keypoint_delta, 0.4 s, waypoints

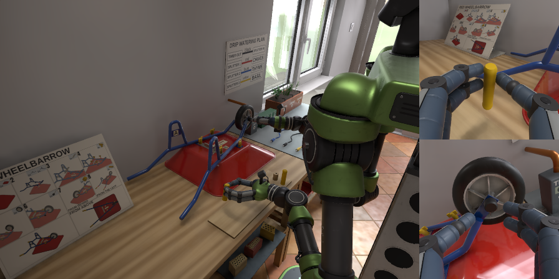R 237 546 1199, -72 21 66, 69 33 65, 36, tips 0 -27 145, 12 26 147, -12 26 147. L 73 619 763, -100 3 6, 6 1 100, 14, tips 0 17 145, 12 -15 146, -12 -14 147. Base. Camera 730, 0 48 88, 100 -1 0

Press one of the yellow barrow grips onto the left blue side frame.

R477506522496499497502502503t500499500i500500500m500500500 L447462509525381442541379452t500498499i500501500m500502499 B500500500
